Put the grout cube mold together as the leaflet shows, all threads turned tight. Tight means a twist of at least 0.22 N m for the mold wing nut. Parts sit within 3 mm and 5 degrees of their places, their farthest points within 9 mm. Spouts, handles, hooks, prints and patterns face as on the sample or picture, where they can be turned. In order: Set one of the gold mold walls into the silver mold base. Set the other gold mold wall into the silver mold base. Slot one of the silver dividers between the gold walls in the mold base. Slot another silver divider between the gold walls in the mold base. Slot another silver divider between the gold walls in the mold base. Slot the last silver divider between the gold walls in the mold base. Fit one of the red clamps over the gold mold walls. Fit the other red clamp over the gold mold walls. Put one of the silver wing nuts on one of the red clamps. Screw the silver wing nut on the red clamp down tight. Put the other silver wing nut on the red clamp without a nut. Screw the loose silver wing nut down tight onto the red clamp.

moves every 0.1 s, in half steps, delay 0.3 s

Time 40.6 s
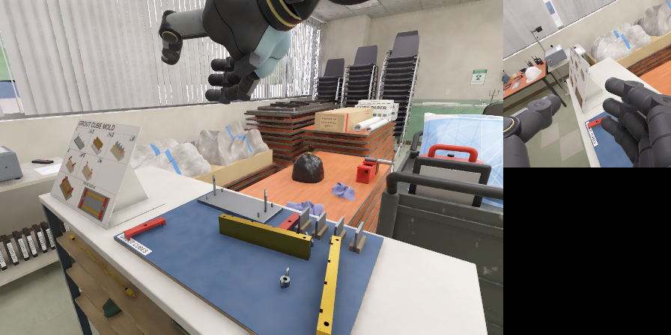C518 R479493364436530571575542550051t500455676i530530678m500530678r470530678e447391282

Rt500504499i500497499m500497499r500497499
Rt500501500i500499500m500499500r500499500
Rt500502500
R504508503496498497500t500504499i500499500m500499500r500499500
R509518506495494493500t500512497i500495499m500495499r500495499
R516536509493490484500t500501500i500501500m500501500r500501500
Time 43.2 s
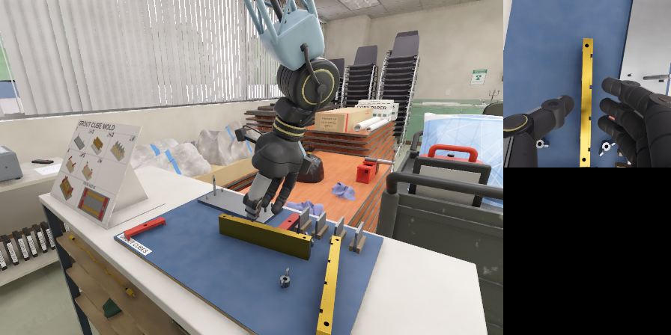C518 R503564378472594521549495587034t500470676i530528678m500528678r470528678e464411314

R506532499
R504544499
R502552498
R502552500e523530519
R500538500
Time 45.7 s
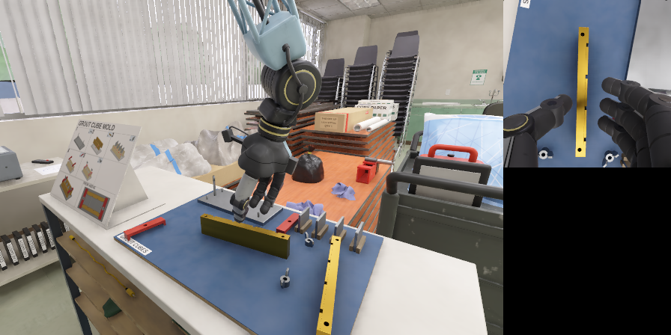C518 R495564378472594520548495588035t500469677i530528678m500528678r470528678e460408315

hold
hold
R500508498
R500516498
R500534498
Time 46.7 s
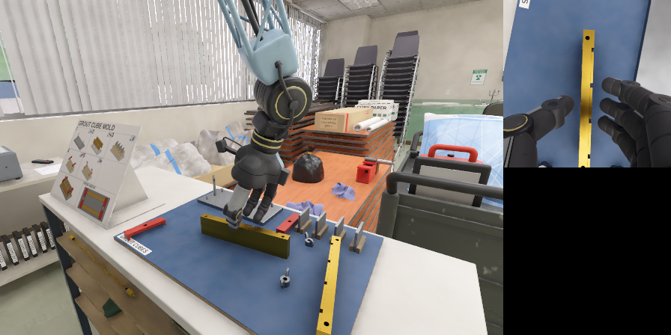C518 R493573378471594520547496588034t500470676i530528678m500528678r470528678e465413317

R500510498
hold
hold
hold
Rt500504500i500497500m500497500r500497500
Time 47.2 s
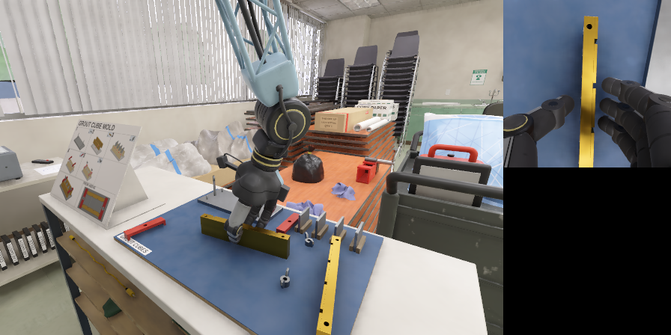C518 R493578378471594520547496588034t500470676i530528678m500528678r470528678e468417319

Rt500505500i500496500m500496500r500496500
Rt500505500i500496500m500496500r500496500
Rt500505500i500496500m500496500r500496500
Rt500505500i500496500m500496500r500496500
Rt500505500i500496500m500496500r500496500
Rt500505500i500496500m500496500r500496500
Rt500505500i500496500m500496500r500496500
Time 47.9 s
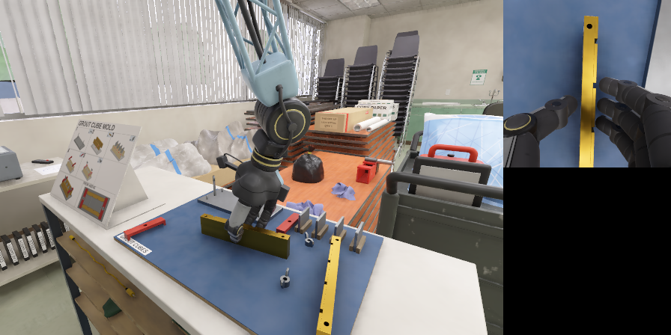C518 R493578378471594520547496588024t500476676i530523678m500523678r470523678e468417318

Rt500505500i500496500m500496500r500496500
Rt500500499i500501500m500501500r500496500
Rt500509497i500497499m500496499r500497499
R500502500t500517492i500492497m500492497r500492497
Rt500524488i500488495m500487495r500489495
Rt500523489
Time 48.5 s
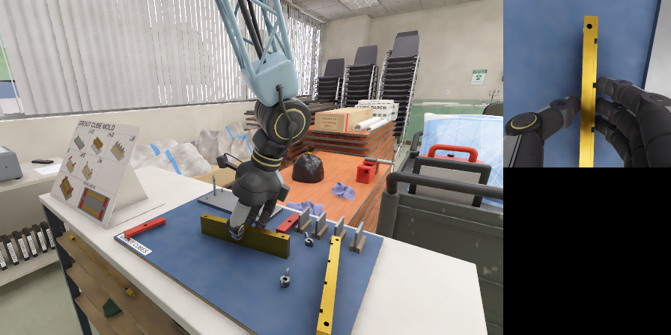C518 R493578378471594520547496588013t500482676i530518678m500518678r470518678e468417318

Ri500488496r500488496
hold
R500494500
R500486502
R498474512
R495464526502502500500
R491456545502506500500
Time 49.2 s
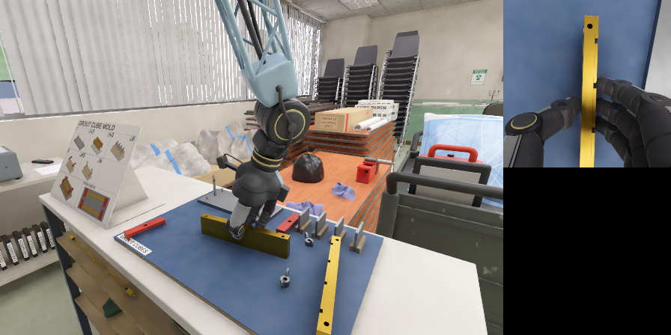C518 R493578378471594520547496588012t500483675i530518678m500518678r470518678e468416318

R485456566500508500500
R479462587500510500500
R476472601500510498500
R477480604500512498500
R478484602500512500500e468514557
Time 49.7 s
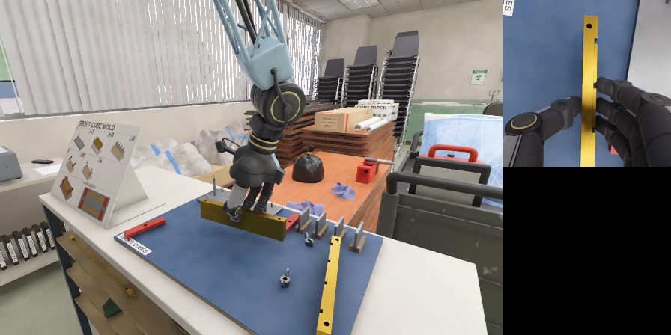C518 R490569389472594521551495586012t500483675i530518678m500518678r470518678e461413323

R478492589500510500500
R484500572500508498500
R491504547
R495508526502504500500
R498508510
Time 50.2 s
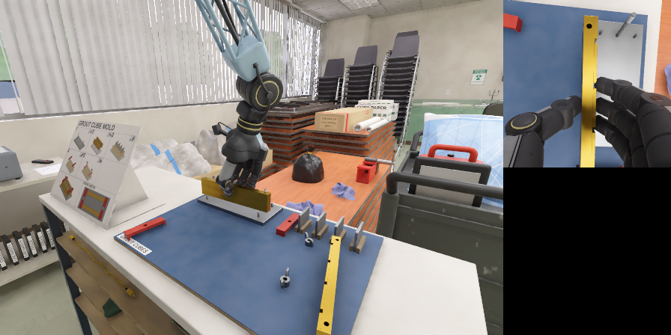C518 R484566414475594523559496581012t500483675i530518678m500518678r470518678e454416336

R500504502
hold
R498498498
hold
hold
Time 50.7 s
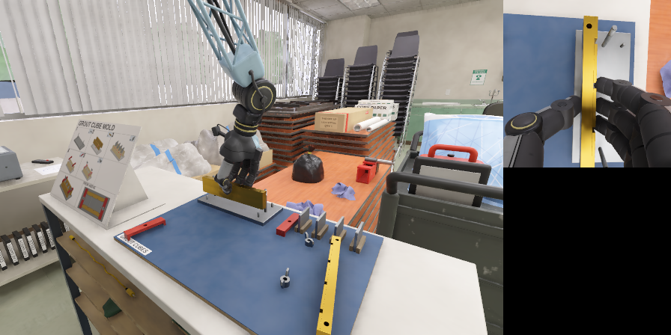C518 R484569420475594524561496579012t500483675i530518678m500518678r470518678e455419339

hold
R500498500500500498500
R498500500502500498500
R496504499505502497500
R496506499505502497500
R498508498
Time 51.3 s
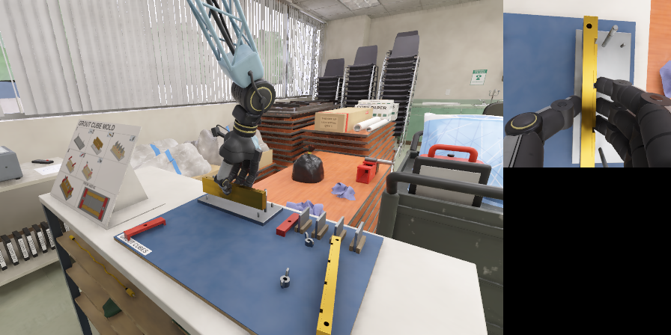C518 R483569420476594525561494579012t500483675i530518678m500518678r470518678e455419338

R498510500
R500514498
R500518498t500521491r500487495
R500516498
R500512500
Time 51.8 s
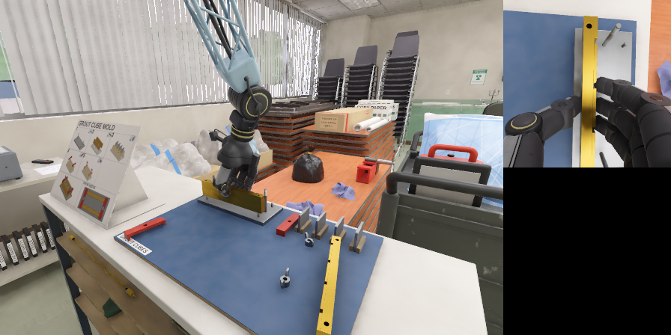C518 R483573420477594527561492579012t500483675i530518678m500518678r470518678e456420338

hold
hold
hold
R500500500t500511496i500494498m500494498r500494498
Rt500500499i500499500m500499500r500499500
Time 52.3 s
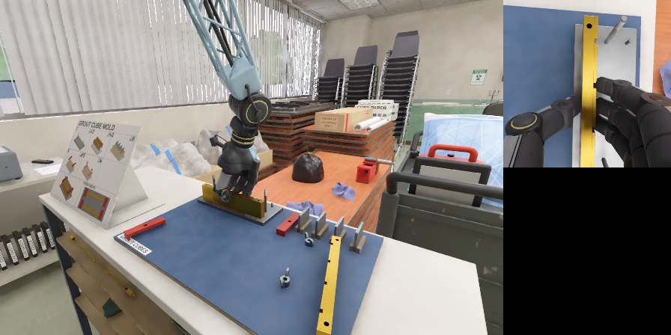C518 R483576420477594527561492579012t500482675i530518678m500518678r470517678e457421339

Rt500499500i500501500m500501500r500501500
hold
Rt500500499i500501500m500501500r500501500
Rt500499500i500501500m500501500r500501500
Rt500495500i500505500m500505500r500505500
Rt500489500i500509500m500509500r500509500
Rr500507500
Rt500494500i500504500m500504500
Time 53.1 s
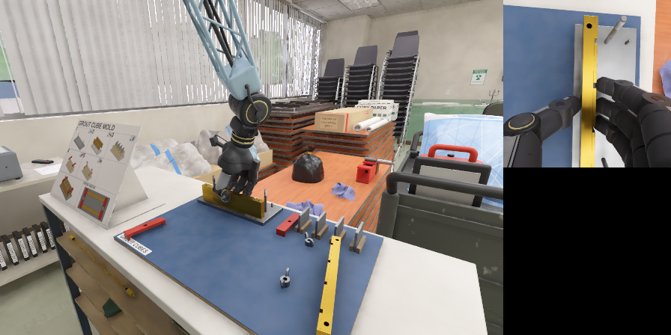C518 R483576420478594527561492579018t500479675i530521678m500521678r470520678e457421339

hold
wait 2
R500498500
R500490500
R500478500
R500462498
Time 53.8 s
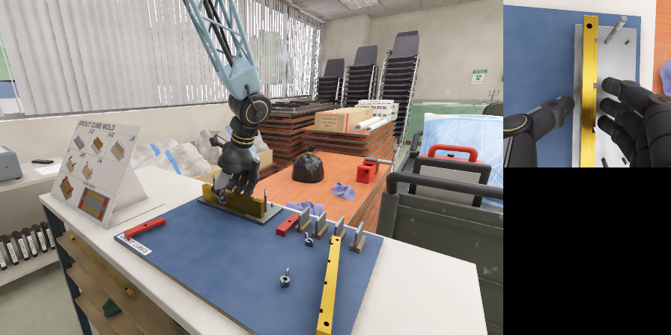C518 R483576420478594527561492579034t500470676i530528678m500528678r470527678e457421339

R500446498
R506438491500504500500
R512440480500510500500
R522454462500516500500
R533468445500524502500
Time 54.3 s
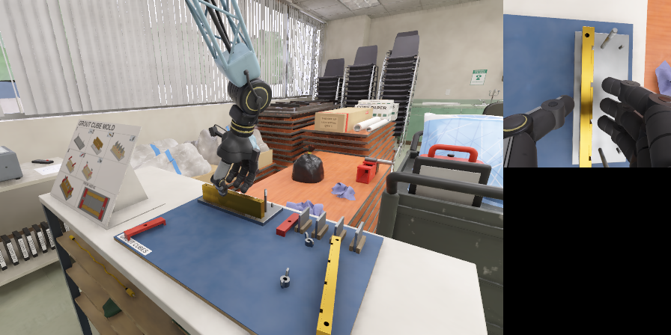C518 R483565419478594527562492578034t500470676i530528678m500528678r470527678e453415336

R540482431500532502500
R546494422500538502500
R547500416500540502500
R552502414498540500500
R552504414498540500500
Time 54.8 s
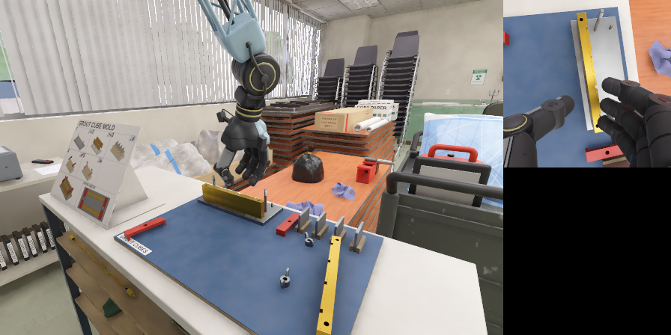C518 R491558405484594532579492561034t500470676i530528678m500528678r470527678e451407325

R549504416500538500500e500486469
R550506414500540502500e502488470
R550506414500540502500
R550506414498540502500
R550506414498540500500
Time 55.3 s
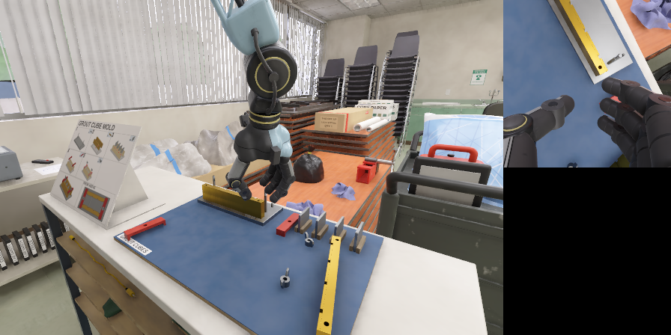C518 R505559383495594535595493530034t500470676i530528678m500528678r470527678e452402315

R549508416500540500500
R550510414500540500500
R552510414500540500500
R549510418500540502500
R546512423500536502500
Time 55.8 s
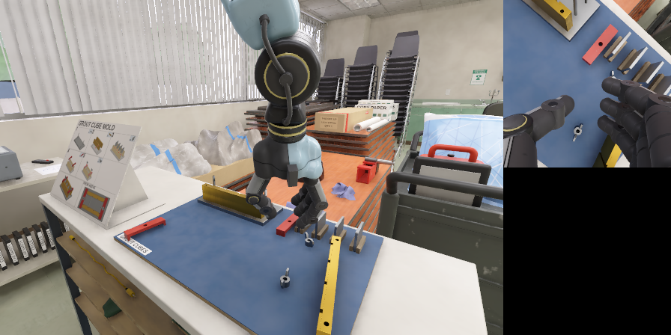C518 R518561361507594534600494494034t500470676i530528678m500528678r470527678e454401306

R542512431498532500500
R534508443498526500500
R522504462500518500500
R513502478500510500500
hold
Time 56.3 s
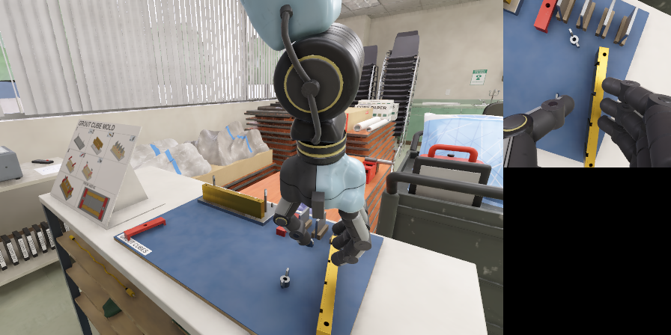C518 R530563342516594530593495464034t500470676i530528678m500528678r470527678e458401301

hold
R500500502
hold
R502504500
R502510500
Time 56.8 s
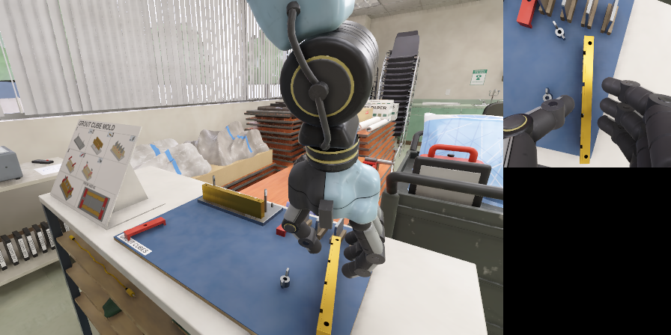C518 R531564339518594530592495460034t500470676i530528678m500528678r470527678e458402300

R502524498
R502540498500502498500
R502550500
R502554500
R500546500
R500530500500500500500
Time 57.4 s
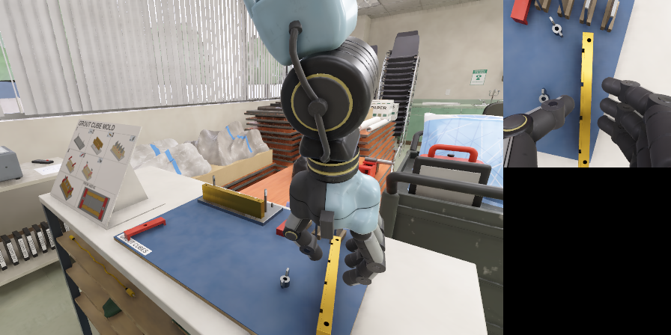C518 R532571339518594529591495460034t500470676i530528678m500528678r470527678e465406298

R500514500
R500504502
hold
hold
hold
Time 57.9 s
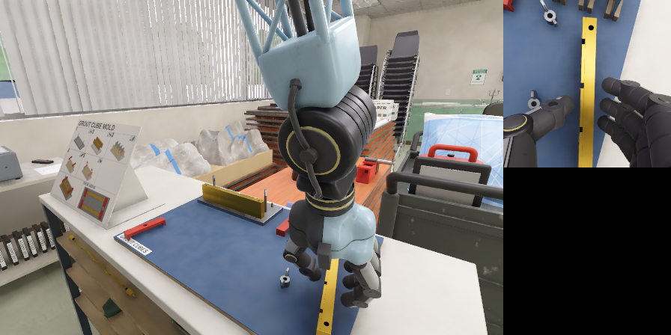C518 R532578339518594529591495460034t500470676i530528678m500528678r470527678e471411296

Rt500503500i500497500m500497500r500496500
Rt500504500i500495500m500495500r500494500
Ri500495500m500495500
Rt500504500i500495500m500495500r500494500
Rt500504501i500495500m500495500r500494500
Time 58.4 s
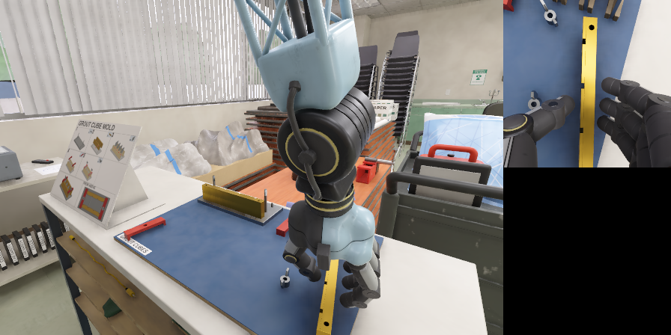C518 R532578339518594529591495460029t500473675i530525678m500525678r470523678e471411295

Rt500504501i500495500m500495500r500494500
Rt500504500i500495500m500495500r500494500
R500502500t500506500i500495500m500495500r500499500
Rt500501500i500495500m500495500
Ri500499500m500495500
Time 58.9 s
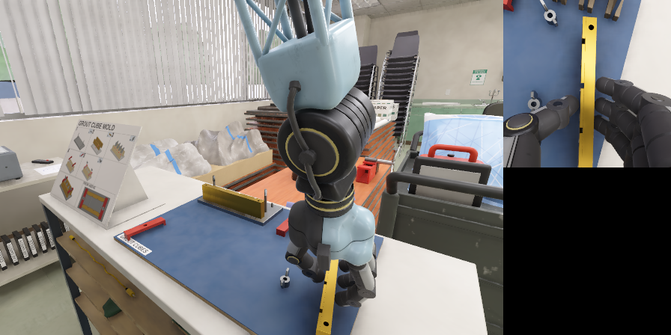C518 R532578339518594529591495460018t500477676i530518678m500519678r470517679e471411295

R500500498t500506498i500498499m500498499r500495498
Rt500516494i500493497m500494497r500490497
Rt500524489i500489495m500490495r500487495
R500500500t500525488i500488495m500489495r500487495
Rt500524489m500488495r500487495
hold
R500494500
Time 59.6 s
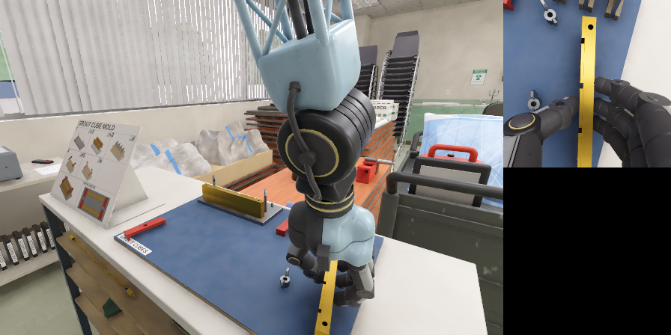C518 R532579339518594529591495460012t500480676i530515678m500515678r470515678e471411295

R500484500
R496468507500496500500
R492450519500492500500
R485432534500486500500
R478422547500482500500
R474420560500476500500e432464544
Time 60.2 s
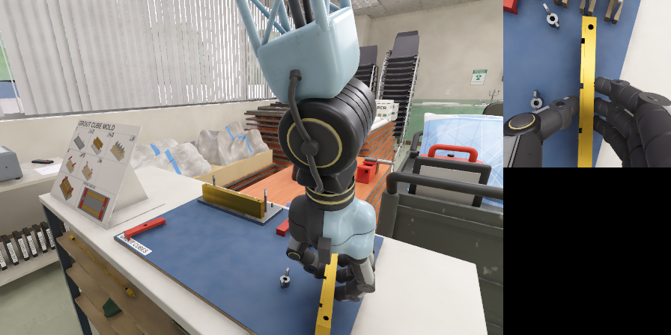C518 R531572342517594530593495463012t500480676i530515678m500515678r470515678e467407298

R469424573500470500500e437470540
R467430583500466500500e447478532
R464438587500466500500e458484524
R464444589500464500500e467490522
R463452595500462500500
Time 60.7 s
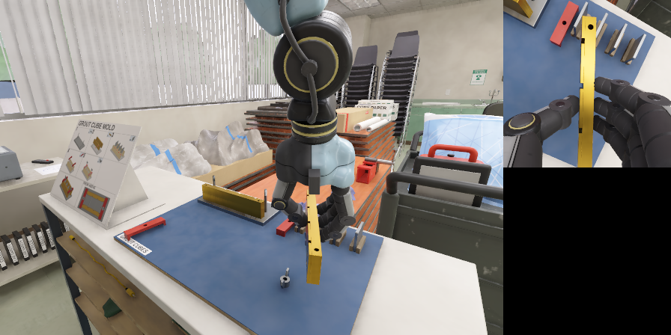C518 R525555357511594533599495484012t500480676i530515678m500515678r470515678e451399307

R463460595500462500500
R460466596500462500500
R460474596500460500500
R460480596500460500500
R462488597502462502500
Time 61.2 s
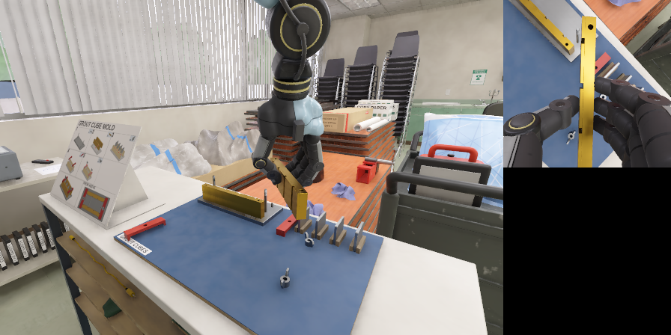C518 R515544381499594534598494517012t500480676i530515678m500515678r470515678e444398314

R462494597502462502500
R462500597502462500500
R460508596500462500500
R461520594500462500500
R463532593502462500500
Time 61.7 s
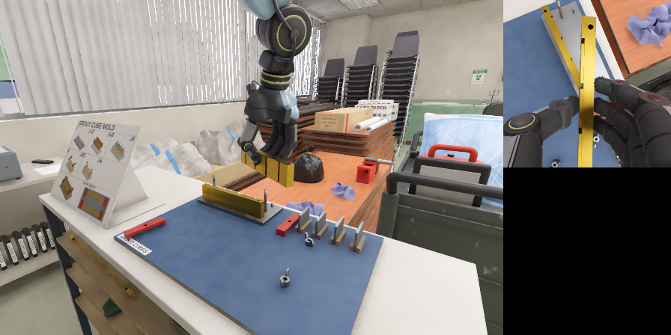C518 R504542406487594532586495550012t500480676i530515678m500515678r470515678e446404324

R467544585502466500500
R471552572502472500500
R477558557502478500500
R486560538502486498500
R492556521502492498500
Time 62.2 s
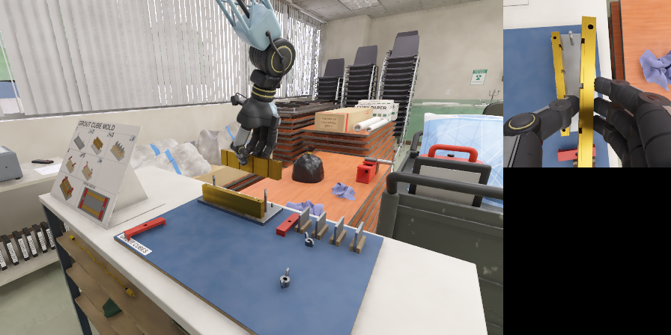C518 R495552429477594526567496574012t500480676i530515678m500515678r470515678e452417339

R496548507
R498538498
R501526496
R500514498500500500500e500510510
R500506500
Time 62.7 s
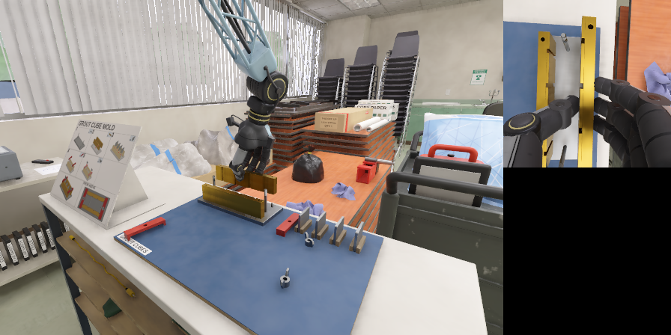C518 R493566434476594525561495579012t500480676i530515678m500515678r470515678e457426345

hold
hold
hold
hold
R500498498
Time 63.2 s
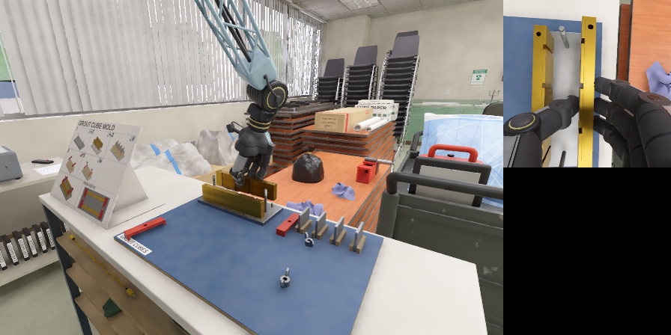C518 R493569434476594525561495579012t500480676i530515678m500515678r470515678e457428347

R500502498
R500506498502500500500
R500508498502500498500
R503508496
R500510498
R500516500
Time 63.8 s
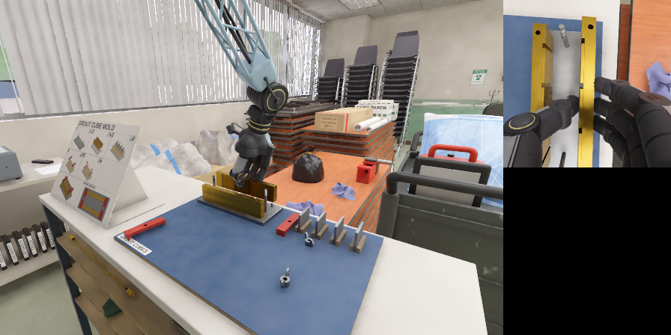C518 R493571434476594526561494579012t500480676i530515678m500515678r470515678e458429346

R500518500
R500514498
R500508498
R500504498
hold
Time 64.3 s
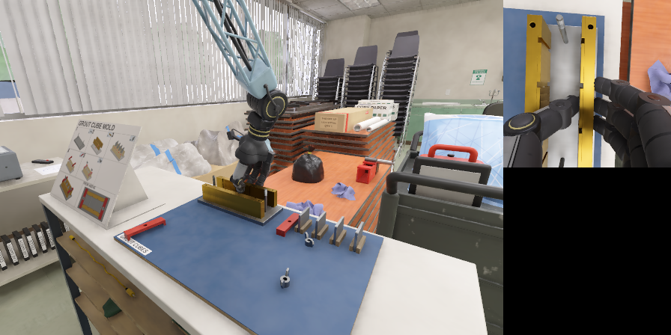C518 R493575434476594526561494579012t500480676i530515678m500515678r470515678e459431347

hold
R500500500t500512496i500494498m500494498r500493498
Rt500499500i500499500m500499500r500499500
Ri500501500m500501500r500501500
hold
Rt500500499i500501500m500501500r500501500
Rt500499500i500501500m500501500r500501500
Rt500495500i500506500m500506500r500505500
Rt500491500i500510500m500510500r500511500
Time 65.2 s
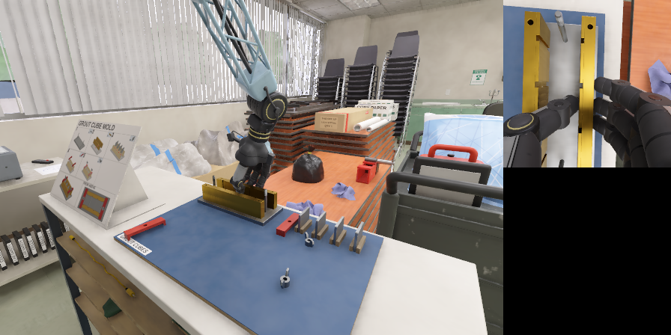C518 R493576434476594526561494579017t500477676i530517678m500517678r470517678e460431348

hold
Rt500496500
hold
Rm500501500
hold
R500498500
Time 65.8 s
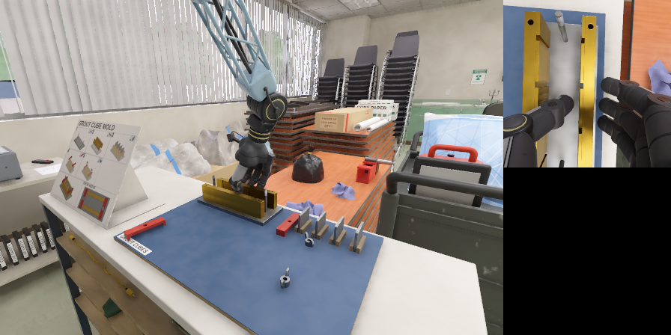C518 R493576434476594526561494579034t500470676i530527678m500527678r470528679e460431348

R500490500
R500480500
R500464498
R505448495500496500500
R513440488498486498500
R523444478497474495500
R535454468495460493500
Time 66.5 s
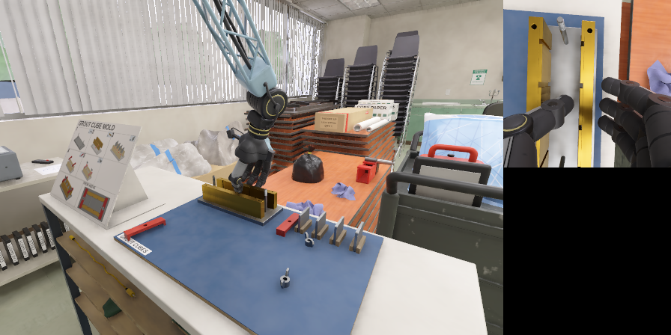C518 R493571434476594526561493579034t500470676i530527678m500527678r470528679e458428346

R545468456492448490500
R555480450492440488500
R556490446493436486500
R556498444494434487500
R556502444497432485500
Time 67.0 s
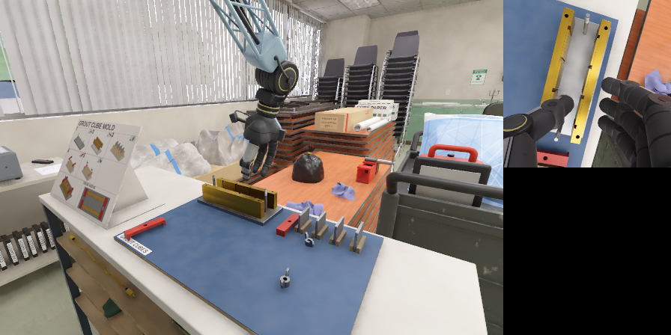C518 R501559426476596515532494595034t500470676i530527678m500527678r470528679e459425342

R556508446499432485500
R556512444501434484500
R554516443503434484500
R554520441503434484500
R554524445505438487500
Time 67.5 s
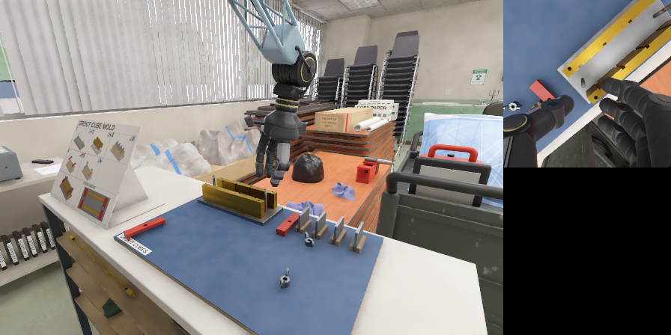C518 R516559411484599500472495596034t500470676i530527678m500527678r470528679e465426337

R546528452506444489500e522498470
R536524460506456491500e519500475
R524516474504470493500
R513510486503484496500
R507504495500494498500
